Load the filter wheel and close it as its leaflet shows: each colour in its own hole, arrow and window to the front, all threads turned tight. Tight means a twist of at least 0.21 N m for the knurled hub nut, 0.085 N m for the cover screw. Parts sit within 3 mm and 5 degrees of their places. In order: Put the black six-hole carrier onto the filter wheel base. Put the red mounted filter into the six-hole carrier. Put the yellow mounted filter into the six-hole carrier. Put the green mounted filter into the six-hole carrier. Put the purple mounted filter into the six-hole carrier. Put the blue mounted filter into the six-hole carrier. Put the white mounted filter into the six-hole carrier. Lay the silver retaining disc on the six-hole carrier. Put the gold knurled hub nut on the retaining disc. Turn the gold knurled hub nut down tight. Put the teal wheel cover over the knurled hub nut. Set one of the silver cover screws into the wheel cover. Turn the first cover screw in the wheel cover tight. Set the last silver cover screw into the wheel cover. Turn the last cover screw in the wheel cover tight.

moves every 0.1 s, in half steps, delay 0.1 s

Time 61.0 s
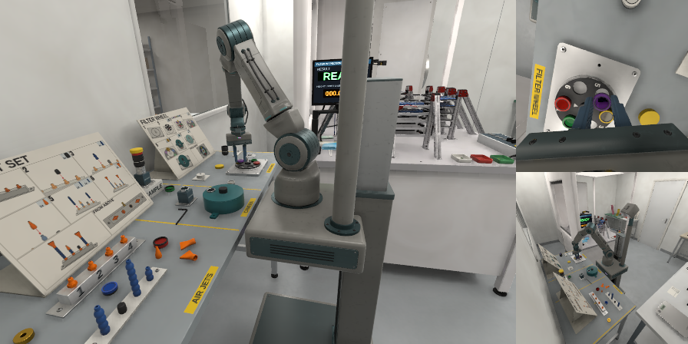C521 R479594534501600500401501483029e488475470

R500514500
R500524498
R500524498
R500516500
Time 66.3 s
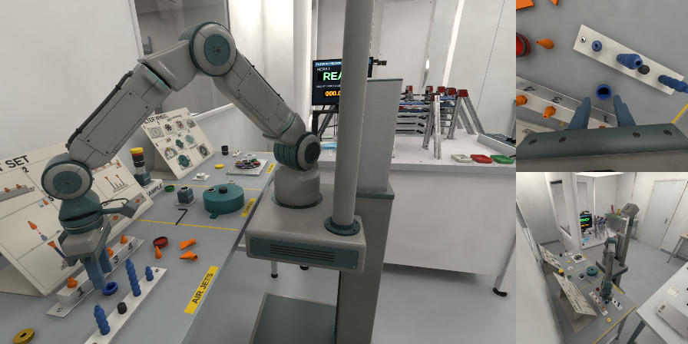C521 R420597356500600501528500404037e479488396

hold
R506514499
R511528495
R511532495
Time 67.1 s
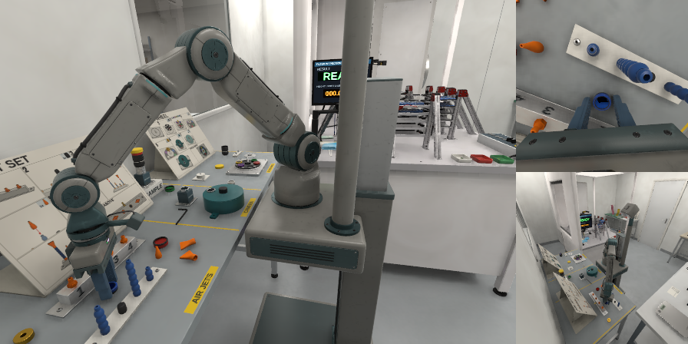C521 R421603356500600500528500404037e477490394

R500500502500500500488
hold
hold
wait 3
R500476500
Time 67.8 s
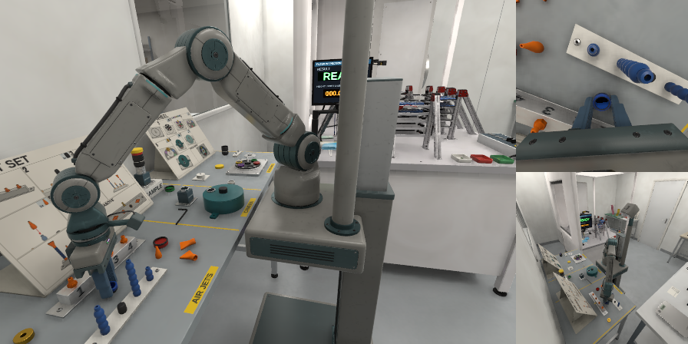C521 R421604356500600500528500404029e477490394

R500456502
R505450511
R509462525
R519472555
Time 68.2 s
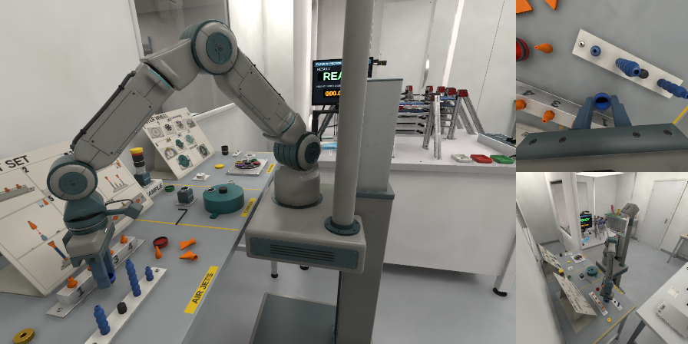C521 R421596357500600500528500404029e480486397

R527478584
R532482601
R534486604
R536488604
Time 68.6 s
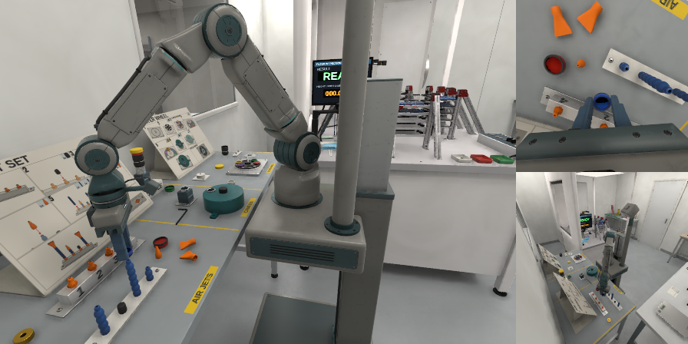C521 R426591373500600500528500404029e485477407

R536490606
R536490606
R534492606
R534492606
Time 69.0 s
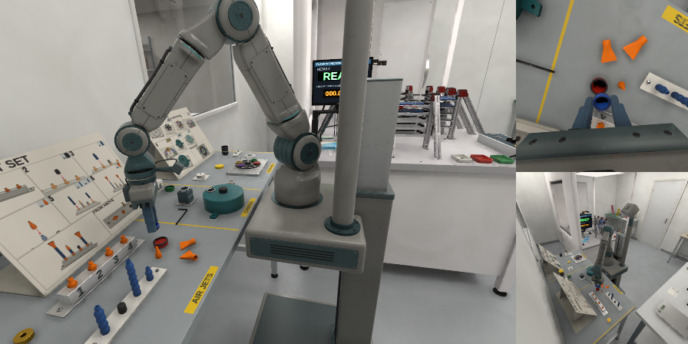C521 R434589395500600500528500404029e493470419

R536492606
R536494606
R536494606
R534494606
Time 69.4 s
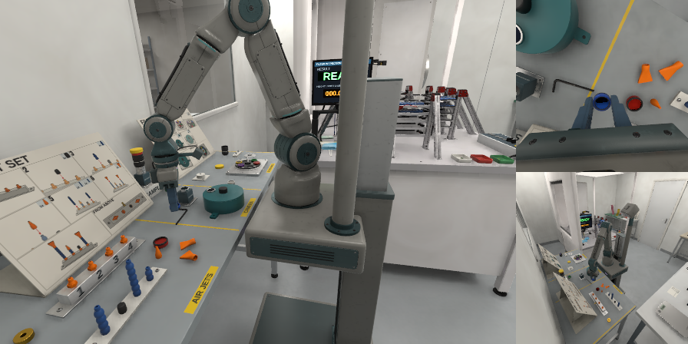C521 R441588418500600500528500404029e500465429

R534494606
R536496606
R536496606
R536494606
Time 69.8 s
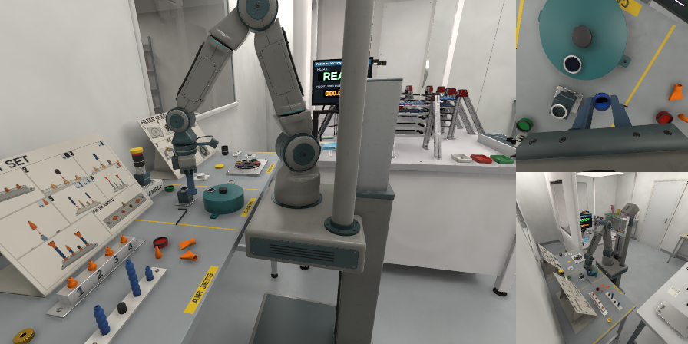C521 R449587444500600500528500404029e508462439

R534494606
R536496606
R536498606
R536496606
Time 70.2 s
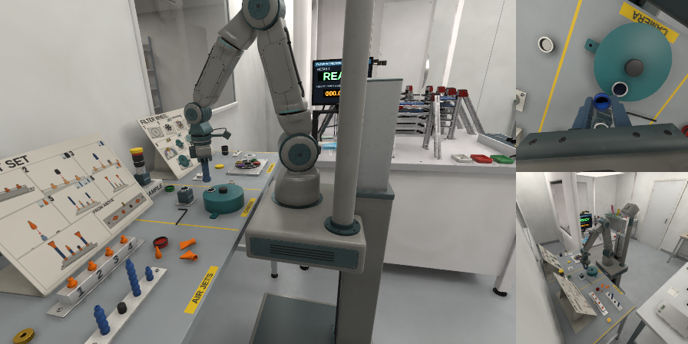C521 R455586464500600500528500404029e510461443

R534496606
R534496606
R534498608e476508527
R536498608
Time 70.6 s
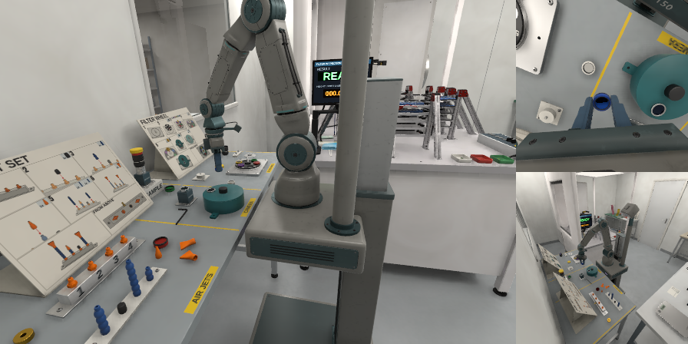C521 R463585487500600500528500404029e509462449

R536498604500500498500
R536498606
R534498606
R534498606
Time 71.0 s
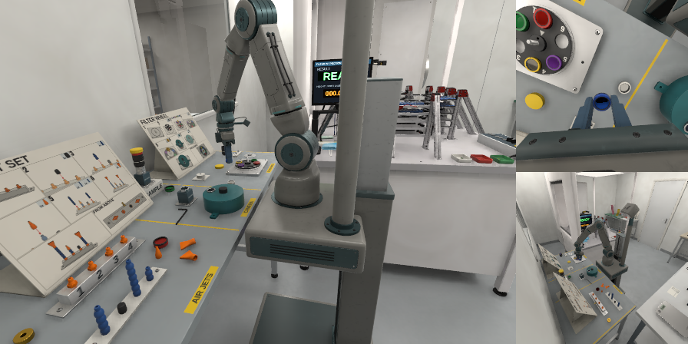C521 R470584510500600500527500404029e503465457

R534500606
R536500606
R534500604
R533502597
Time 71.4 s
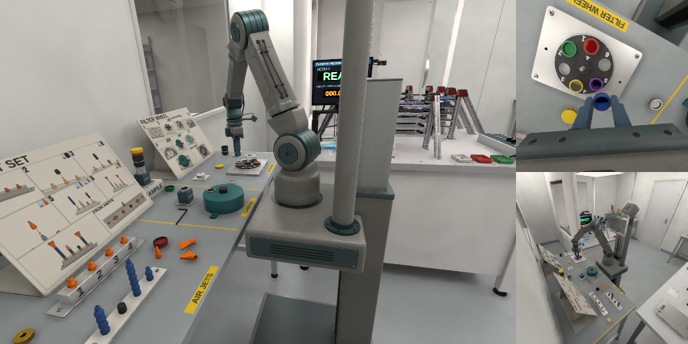C521 R478584536501600500528500404029e498471472

R528506587e486532557
R520520559e486528544
R510534530e487524533
R505542511e489520525
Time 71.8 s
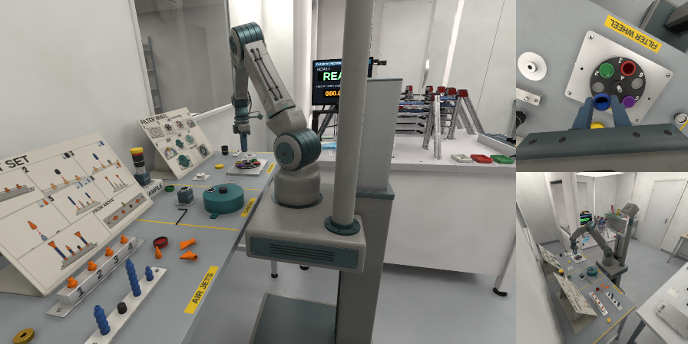C521 R483587552501600500528500404029e495477483

R502540502e489516519
R500526500
hold
hold
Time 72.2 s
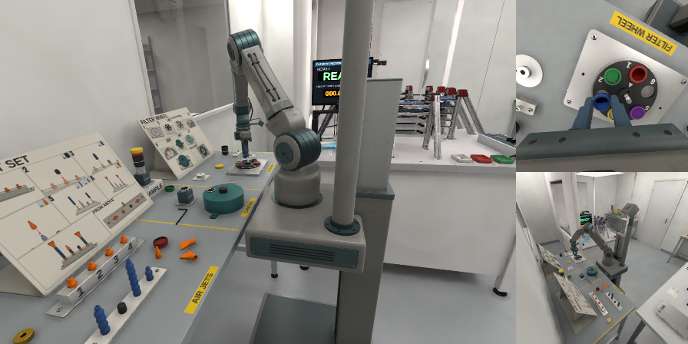C521 R484594552501600501528500404029e494479485

R500500498
R498502498
R498512500500500502500
R498524500
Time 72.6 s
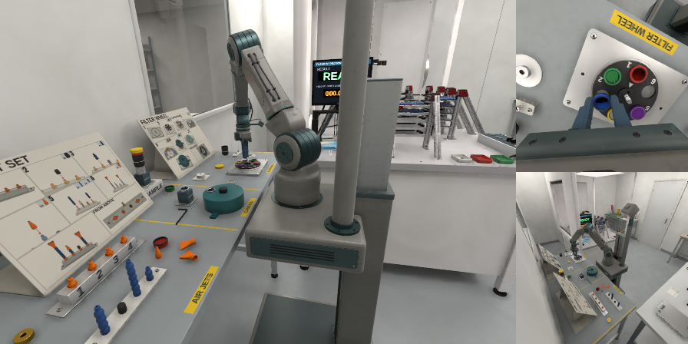C521 R483594552500600501527501404029e494480485

R498526500
R498518500
hold
R500502500
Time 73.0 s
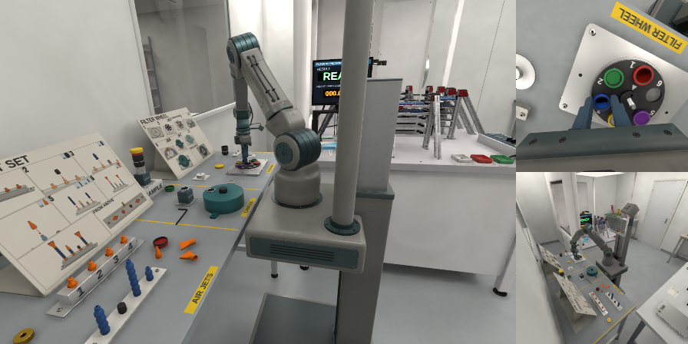C521 R483599552500600500527500404029e493481488

hold
hold
R500500500500500500510
R500500500500500500505
hold
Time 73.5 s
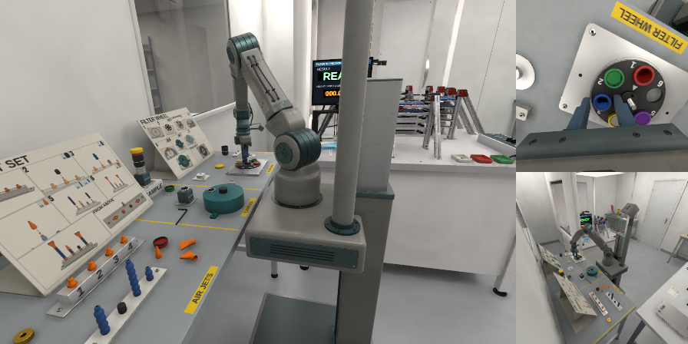C521 R483599552500600501527501404039e493482488

hold
R500488500
R500464500
R500446498500500500503
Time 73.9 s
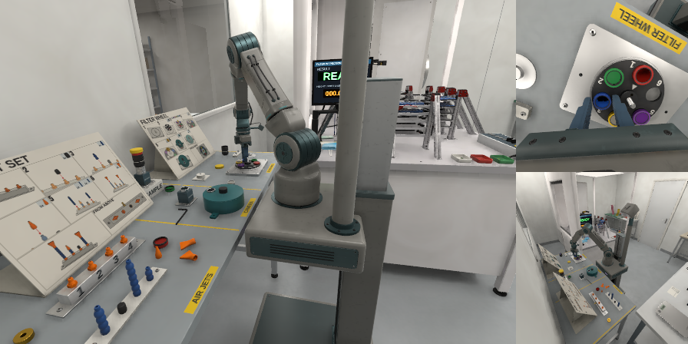C521 R483597552500600501527501404034e493481487

R501438496
R497452481
R490476452
R482496423
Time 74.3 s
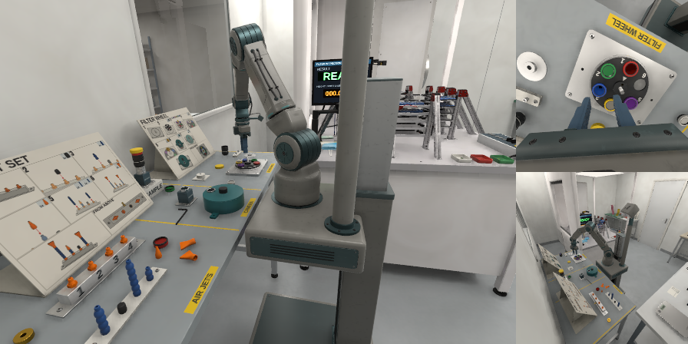C521 R482586547500600501527501404037e497474479

R477504402
R476510394
R477514392
R476516394
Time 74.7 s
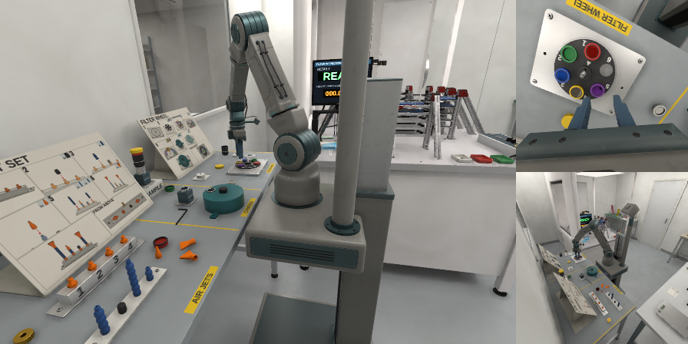C521 R477588525500600501527501404037e500468466

R474518393
R476520394e507486452
R476524396e502490458
R480528412e496496469
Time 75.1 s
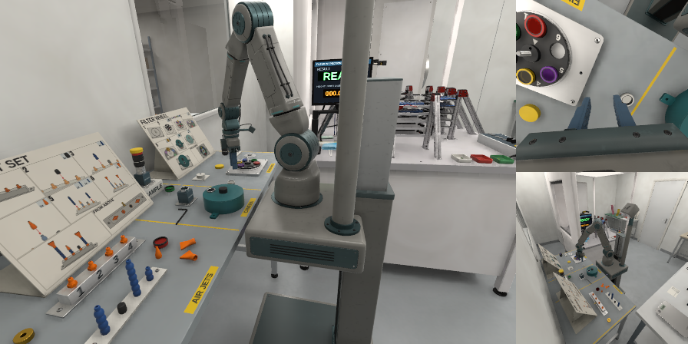C521 R473592505500600501527501404037e502466458

R486526440
R492520467
hold
R500502498
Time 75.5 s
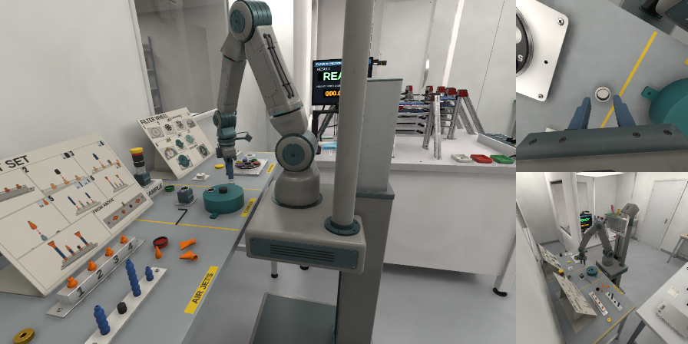C521 R471597494500600501527501404037e500465454

hold
hold
R502514500
R504530499
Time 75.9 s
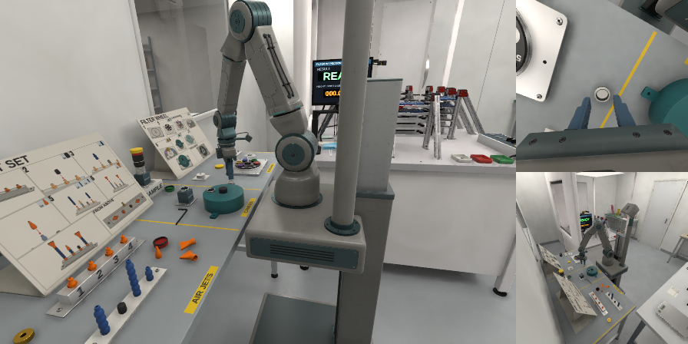C521 R471597494500600500527500404037e500465454

R504532501
R502526500
hold
R500504500
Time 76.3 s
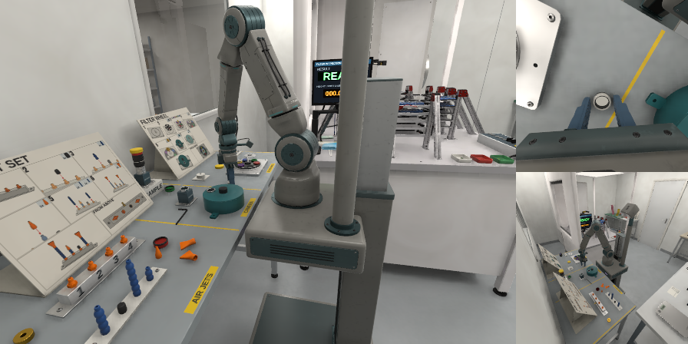C521 R471603494500600500527500404037e495468458

hold
R500500500500500500488
hold
hold
hold
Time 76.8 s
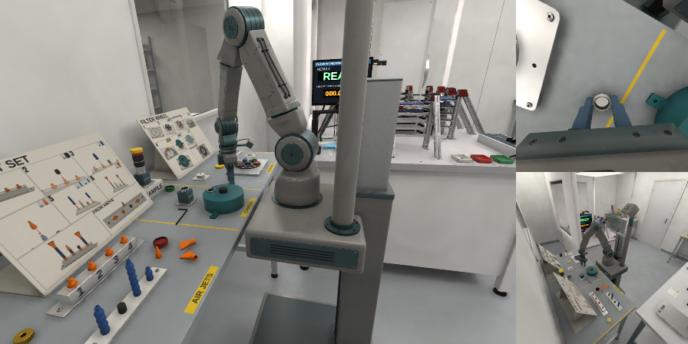C521 R471603494500600500527500404029e495468458

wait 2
R500480500
R503458505
R513446522
R522446545
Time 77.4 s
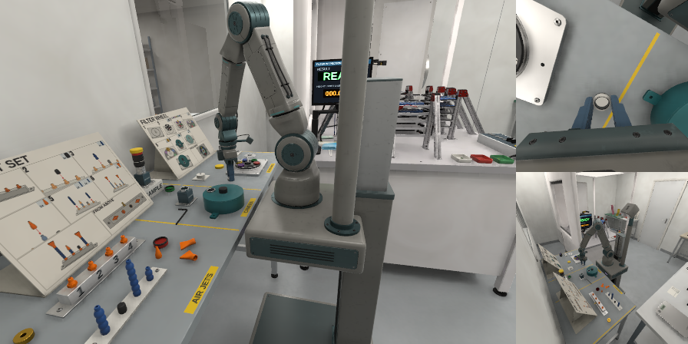C521 R472598494500600500527501404029e499466455

R533458569500500500500
R541472582
R544488591
R544498593
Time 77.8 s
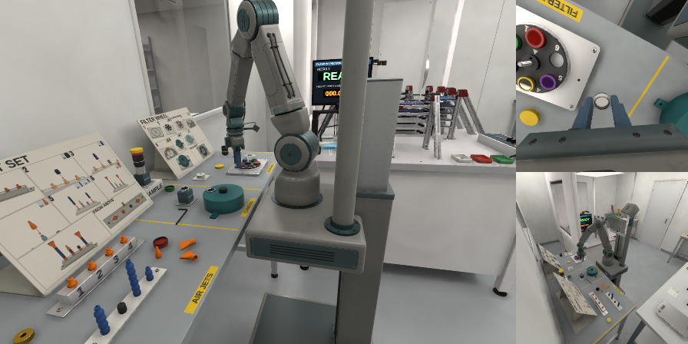C521 R480589512499600500528500404029e505465459

R542506589
R539514580
R530520559
R519522537e483516532
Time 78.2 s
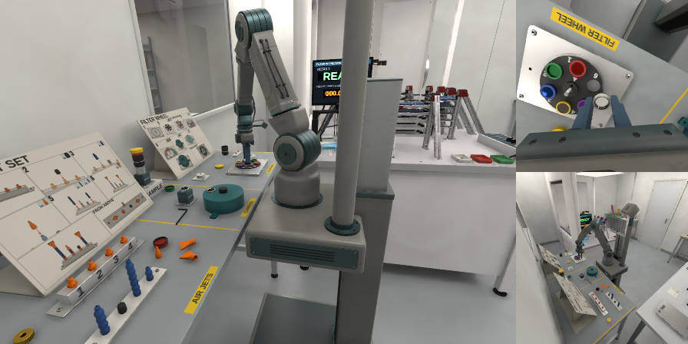C521 R488592528500600500527500404029e502468468

R508512515
R501504504
hold
hold
R500512500
